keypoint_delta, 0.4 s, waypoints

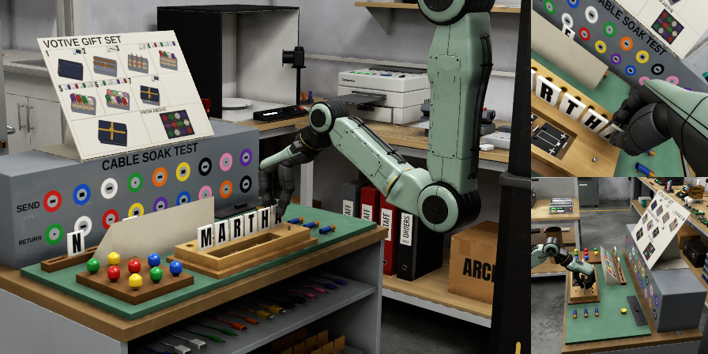R 31 532 1899, -3 100 1, -75 -3 66, 1, tips 20 44 148, 30 64 150, 9 64 150, -13 51 67. Base. Camera 627, 0 24 97, 100 -1 0

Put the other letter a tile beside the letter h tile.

R500500500503501497497501503t500499500i500501500m500501500r500499501 B500500500
